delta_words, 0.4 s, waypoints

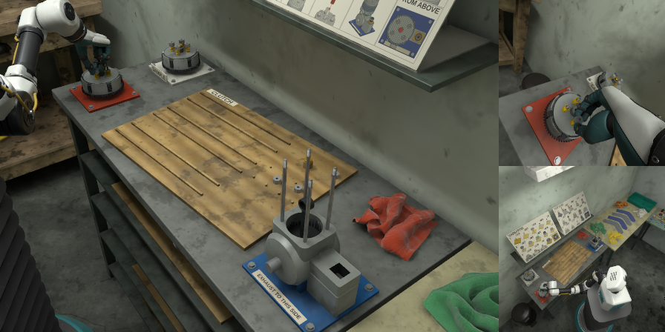R -438 659 1305, -1 100 0, 45 0 89, 8, tips 14 35 124, 24 59 125, 5 58 124, -10 41 58, -21 41 53. Base. Camera 759, 0 61 79, 100 0 0

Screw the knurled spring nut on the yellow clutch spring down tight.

R up 1 away 2 cw 50 close 8t503517494i498494498m500493497r499501498l500501498 B500500500
